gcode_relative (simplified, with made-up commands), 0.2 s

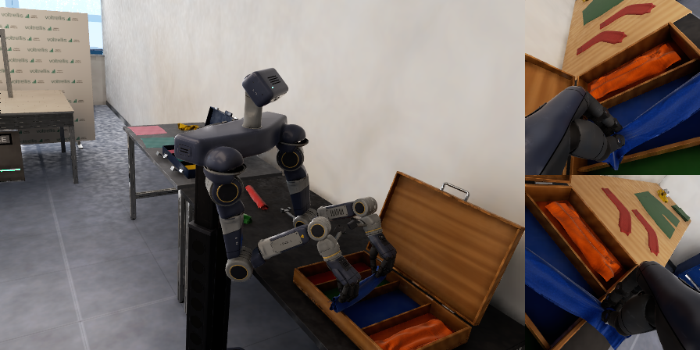R 466 -49 988, 1 5 -100, 99 -12 1, 0, tips 14 37 125, 22 51 126, 4 51 125, -12 47 122, -28 49 110. L 507 146 989, -1 -6 -100, -96 29 -1, 0, tips 16 -36 125, 20 -52 126, 4 -51 125, -13 -47 121, -28 -50 110. Base. Camera 787 -1176 1799, -48 81 -35, 84 53 8

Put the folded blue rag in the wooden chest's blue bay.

T1 G91 G1 X0.4 Y0.0 Z-0.2
T2 G91 G1 X0.4 Y0.0 Z-0.2
